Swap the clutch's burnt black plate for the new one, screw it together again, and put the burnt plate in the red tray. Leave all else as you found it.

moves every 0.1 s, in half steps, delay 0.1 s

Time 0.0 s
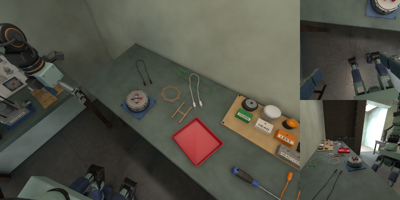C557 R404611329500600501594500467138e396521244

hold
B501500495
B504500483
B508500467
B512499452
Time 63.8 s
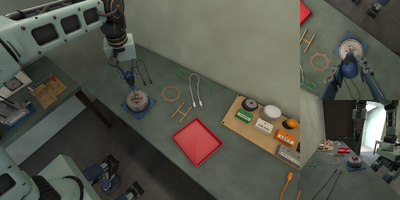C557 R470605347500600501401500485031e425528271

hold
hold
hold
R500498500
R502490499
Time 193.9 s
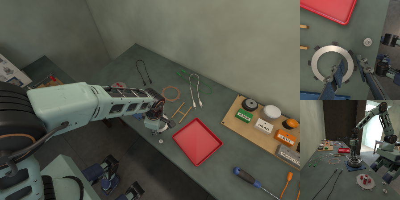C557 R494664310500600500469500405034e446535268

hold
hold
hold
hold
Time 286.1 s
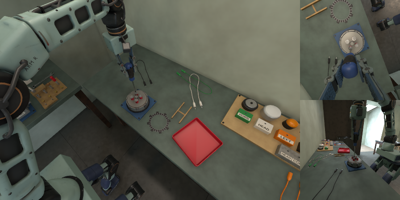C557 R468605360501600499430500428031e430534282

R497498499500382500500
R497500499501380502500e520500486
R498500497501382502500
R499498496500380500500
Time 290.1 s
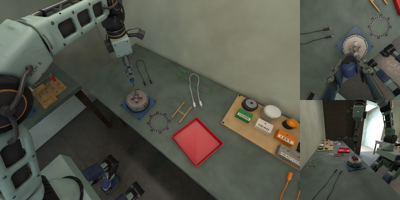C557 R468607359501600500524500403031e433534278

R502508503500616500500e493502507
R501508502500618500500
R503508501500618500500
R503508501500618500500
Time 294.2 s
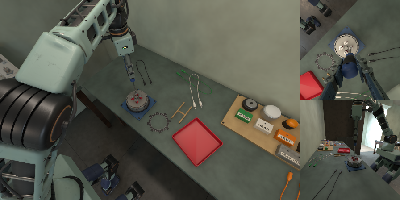C557 R469605359499600499464500593031e450540274

hold
R498502501
R498506501
R498510501502500499500
R500510500
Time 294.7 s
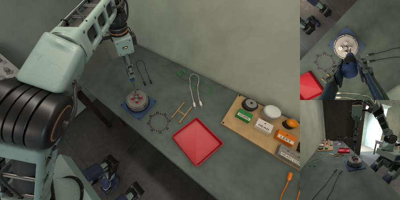C557 R469606359499600499464501593031e450540274

R501506497
hold
hold
R500504500498548501500
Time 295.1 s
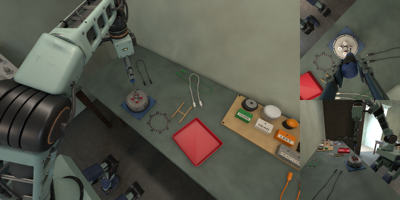C557 R468607359500600500464500593031e450540273

R500506500498596501500e487492502
R497506499499614498500
R497506499499616498500
R497506499500616500500
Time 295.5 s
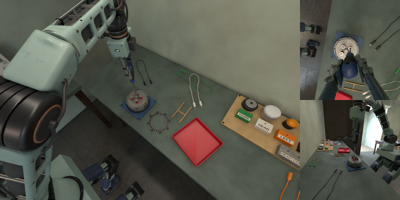C557 R468607358500600501529499596031e447538274

R498506501498614501500
R498506501497594499500
R498508501497578499500
R497508499500566500500
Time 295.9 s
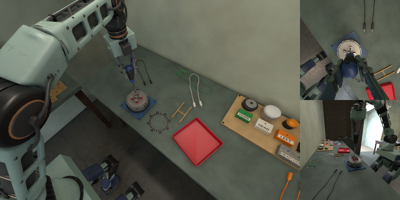C557 R468607359500600501584500555031e442536275

R497508499500560500500
R498508501498558501500
R499508503498558501500
R500508500498544501500
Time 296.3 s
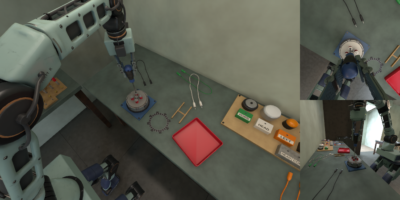C557 R468607359500600501600499507031e439534275

R500500500500488500500
hold
hold
hold
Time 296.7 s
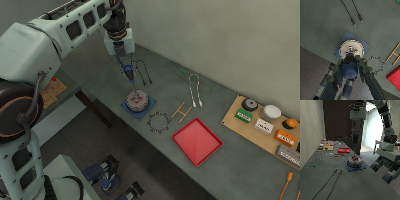C557 R468607359500600501600500508031e439534275

hold
R501494502
R501488502
R501484502
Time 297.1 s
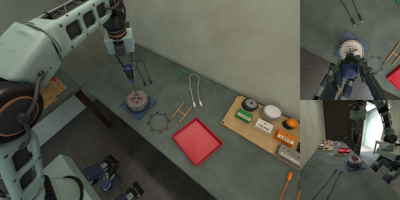C557 R468606359500600501600500507031e439534275

R500484500498494501500
R501488494498460501500
R502496489500424500500
R504500481502408499500
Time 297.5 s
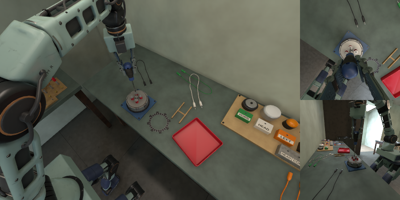C557 R468603358500600500596500528031e439535276

R503500473501404502500
R506498469501404502500
R506500469500406500500
R504500471500406500500
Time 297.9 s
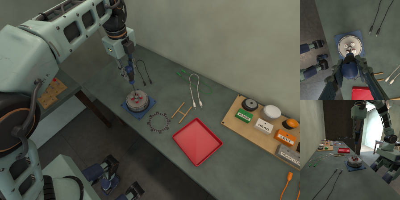C557 R469604352499600501554500584031e441533270

R503500473500404500500e515498473
R504500481500404500500
R504502488498410501500
R501502494498444501500
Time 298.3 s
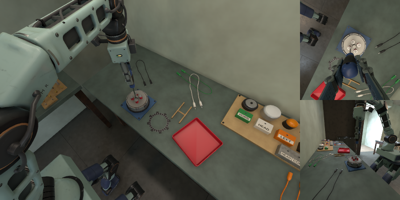C557 R469604348500600500485500599031e443532264

hold
hold
R498500501500500500500
hold
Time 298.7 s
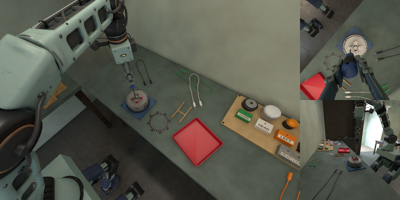C557 R469604347499600499470500595031e445533264

R499502498502498499500
R499504498
R499504498
R501506502501500502500
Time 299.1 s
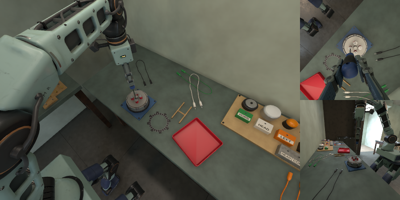C557 R469605347500600500469500595031e445533263

R503506501
R500506500
hold
hold
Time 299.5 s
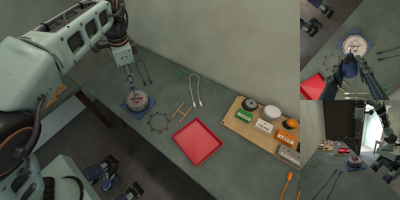C557 R469606347499600500469500595031e445533263

hold
hold
R500504500500548500500
R499506498500594500500
R497506499500612500500
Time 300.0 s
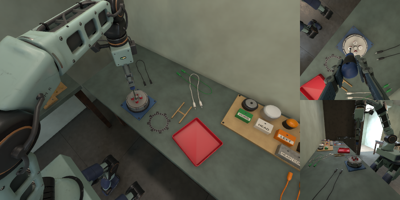C557 R469606347499600500473500596031e444532263

R497504499500612500500
R498504501500616500500
R498504501498614501500
R498504501498614501500
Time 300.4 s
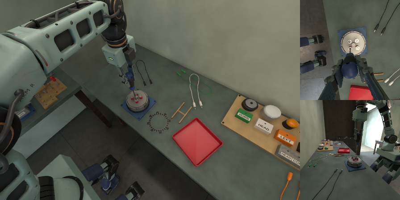C557 R469606346500600501562499579031e438530264

R497504502498614501500
R497504502500616500500
R497504502498614501500
R498504501498614501500e495500506
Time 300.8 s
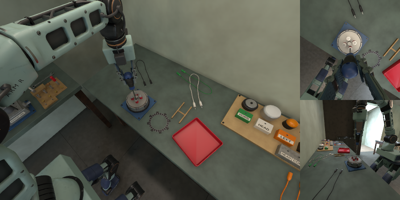C557 R468606347501600501600499505031e434529266

R498504501498614501500
R498504501501616502500
R499504503501616502500
R498504504499614503500
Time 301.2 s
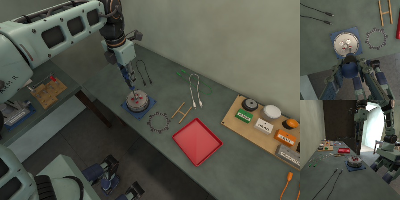C557 R468606347501600501569500428031e431528267

R501504504499614503500
R499504503501616502500
R499504503500616500500
R501504502500614500500
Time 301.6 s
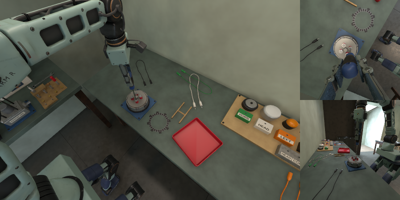C557 R469606347501600500491500400031e429529270

R501504502501614502500
R503504501501616502500
R501504502500608500500
R498496501500568500500
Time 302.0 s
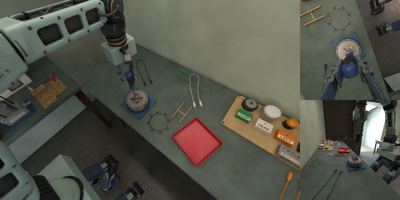C557 R469606348501600500426500433031e427529271

R498488501500516500500
R498486501501456502500
R499494498501406502500
R499500498500384500500e516500489
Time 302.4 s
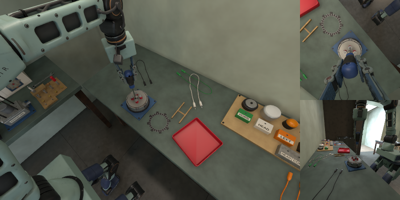C557 R469604348500600500411500455031e426529272

R499500498500382500500
R499498498500380500500
R497498499501382502500
R499498498501382502500
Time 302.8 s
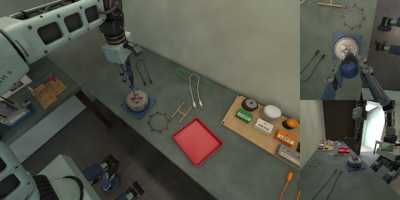C557 R469605348501600500478500402031e429529269

R499500498500380500500
R499500498500382500500
R499500498500382500500
R501500497501382502500
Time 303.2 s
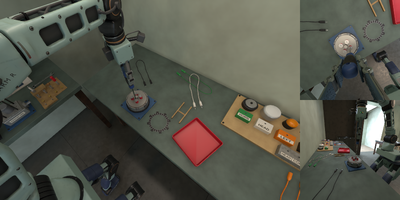C557 R468604347500600500563500422031e431529268

R501500497501382502500
R502498496502380499500
R503498498502380499500
R502498499500380500500e523506491
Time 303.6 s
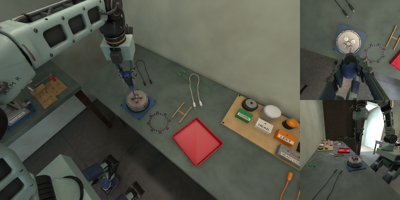C557 R468604347500600501600500500031e434529266

R502500499500382500500
R503500501500382500500
R503500501501382502500
R503500501501382502500
